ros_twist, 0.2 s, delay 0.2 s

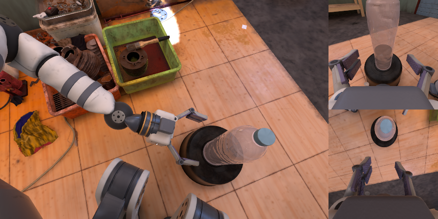R 403 -206 514, 0 0 -100, 87 50 0, 62. L 344 -35 296, 21 -92 -34, -98 -22 0, 114. Camera 233 24 731, 33 15 -93, 42 -91 0

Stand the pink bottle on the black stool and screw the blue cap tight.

finished: true
